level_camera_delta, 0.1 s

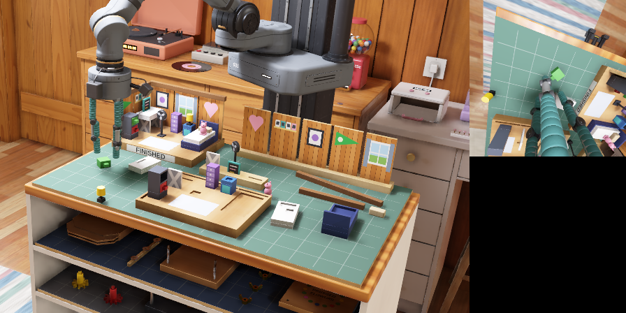R -262 607 1461, 0 100 0, -57 0 82, 48. Base. Camera 681, 3 38 92, 100 -7 0

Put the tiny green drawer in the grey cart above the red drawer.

R490515511501504501500 B500500500
